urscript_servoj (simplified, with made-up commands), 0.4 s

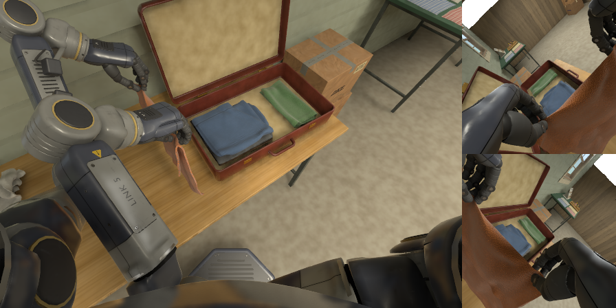R joints 85 -66 -128 73 -96 -99 63, 379 143 1213, 10 -8 -99, 79 -60 13, 0, tips 17 45 122, 22 61 126, 4 59 125, -13 54 122, -27 56 109. L joints 25 53 -4 75 55 -115 -60, 539 251 1217, 5 -14 -99, -37 92 -15, 0, tips 17 -43 123, 21 -58 126, 3 -55 125, -13 -50 122, -27 -52 109. Torso joints 781. Base. Head 0 60. Camera 99 5 1625, 50 0 -87, 0 -100 0
right: servoj([1.4773, -1.1567, -2.2255, 1.2742, -1.6823, -1.7203, 1.1011])
right: rq_move(255)
right: set_thumb([0.017, 0.045, 0.122])
right: set_index([0.022, 0.061, 0.126])
right: set_middle([0.004, 0.059, 0.125])
right: set_ring([-0.013, 0.054, 0.122])
right: set_little([-0.027, 0.056, 0.109])
left: servoj([0.4374, 0.9322, -0.0662, 1.3026, 0.9638, -1.9998, -1.0524])
left: rq_move(255)
left: set_thumb([0.017, -0.043, 0.123])
left: set_index([0.021, -0.058, 0.126])
left: set_middle([0.003, -0.055, 0.125])
left: set_ring([-0.013, -0.050, 0.122])
left: set_little([-0.027, -0.052, 0.109])
set_torso([0.781])
set_base([0.000, 0.000, 0.0000])
set_head([0.0016, 1.0494])

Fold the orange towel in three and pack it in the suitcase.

right: servoj([1.4764, -1.1572, -2.2262, 1.2726, -1.6831, -1.7213, 1.1027])
right: set_thumb([0.019, 0.065, 0.112])
right: set_index([0.020, 0.044, 0.119])
right: set_middle([0.004, 0.052, 0.122])
left: servoj([0.4383, 0.9317, -0.0655, 1.3049, 0.9649, -2.0017, -1.0519])
left: set_thumb([0.018, -0.066, 0.111])
left: set_index([0.020, -0.040, 0.118])
left: set_middle([0.004, -0.048, 0.121])
set_base([0.088, -0.096, -0.0157])
